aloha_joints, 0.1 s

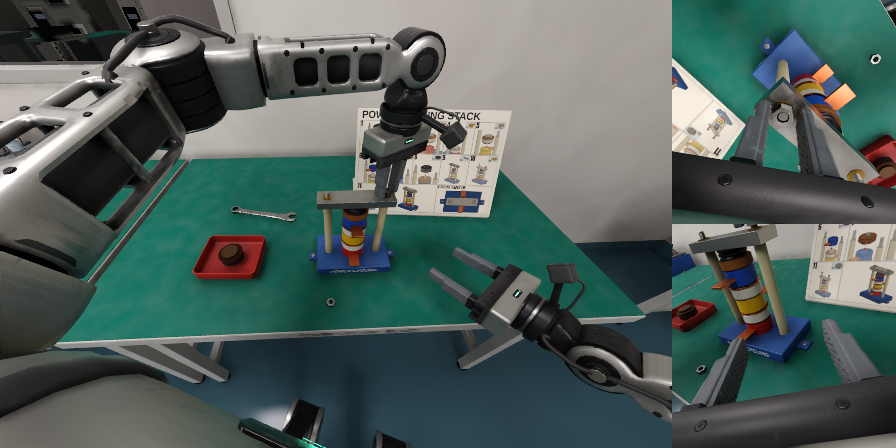R joints 46 69 -86 121 -106 -13 -17, 411 -108 130, 57 81 -17, 82 -57 0, 68. L joints 100 15 -94 77 100 -92 114, 490 36 220, 0 1 -100, -79 61 1, 25. Torso joints 415. Base. Head 17 46. Camera 117 24 489, 66 21 -72, 30 -95 0
[1.747, 0.262, -1.633, 1.346, 1.742, -1.600, 1.994, 0.23, 0.807, 1.200, -1.494, 2.120, -1.856, -0.219, -0.292, 0.62, 0.415, 0.000, 0.000, 0.000, 0.305, 0.801]

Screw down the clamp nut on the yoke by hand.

[1.767, 0.261, -1.665, 1.354, 1.760, -1.575, 2.359, 0.23, 0.807, 1.197, -1.497, 2.117, -1.860, -0.223, -0.289, 0.62, 0.416, 0.000, 0.000, 0.000, 0.303, 0.798]
